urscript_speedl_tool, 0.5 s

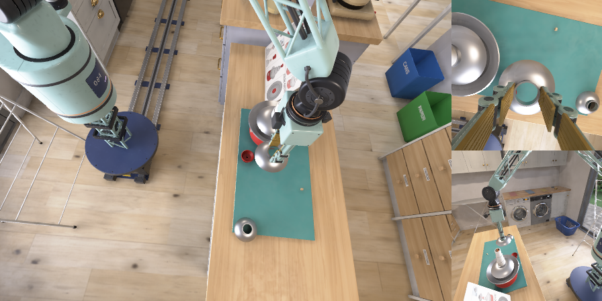R 225 651 285, 1 100 -1, -2 -1 -100, 48. Base. Camera 884, 7 92 39, 100 -8 0

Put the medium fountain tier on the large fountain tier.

speedl(in_tool([0.035, -0.146, -0.183, 0.00, 0.00, 0.00]), a=5)
rq_move(199)
set_base([0.000, 0.000, 0.000])
